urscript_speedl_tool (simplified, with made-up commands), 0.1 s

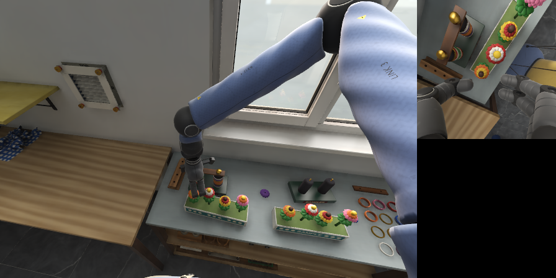R -59 682 392, -1 100 1, 27 1 -96, 49, tips 0 -37 160, 15 35 161, -15 35 161. Base. Head 10 45. Camera 1665, 0 71 70, 100 0 0

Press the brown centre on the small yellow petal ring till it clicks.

speedl(in_tool([0.046, 0.089, -0.192, 0.00, 0.00, 0.00]), a=5)
rq_move(172)
set_thumb([0.000, 0.000, 0.000])
set_index([0.000, 0.000, 0.000])
set_middle([0.000, 0.000, 0.000])
set_base([0.000, 0.000, 0.00])
set_head([0.00, 0.00])
